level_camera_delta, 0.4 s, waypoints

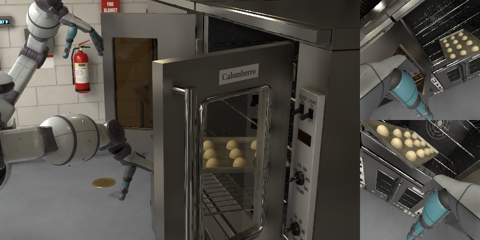R -122 723 1488, -1 100 -1, 96 2 27, 119, tips 21 -14 152, 30 130 154, 6 130 155. L -398 340 2005, 2 100 0, -93 2 -36, 119, tips 21 14 152, 30 -130 154, 6 -130 154. Camera 705, 0 30 95, 100 0 0

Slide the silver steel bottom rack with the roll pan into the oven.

R560510520501500498500t500500500i500500500 L440510590499515502500
